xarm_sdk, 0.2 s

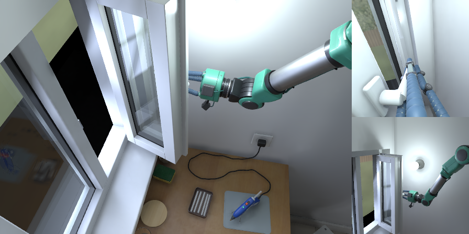R 890 396 1342, 75 66 4, 54 -66 52, 22. Camera 286 703 1965, 54 -31 -78, -53 -84 -3
arm.set_servo_cartesian([889.9, 396.2, 1341.8, 85.2, -58.5, 135.3])
arm.set_gripper_position(144)

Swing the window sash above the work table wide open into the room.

arm.set_servo_cartesian([899.2, 388.1, 1342.4, 89.2, -59.9, 131.4])
arm.set_gripper_position(0)
